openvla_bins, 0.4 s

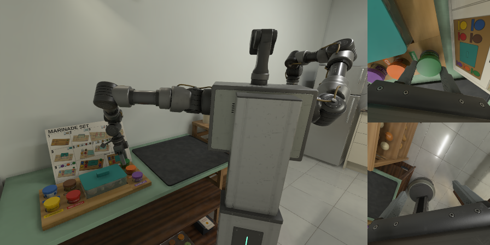R 678 -122 1194, -3 95 30, 98 9 -20, 110. L -355 227 1106, 19 93 33, -16 -30 94, 56. Base. Camera 1402, 3 -95 -30

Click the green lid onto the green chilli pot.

128 128 128 128 128 128 255 128 132 129 128 146 134 102 128 128 128
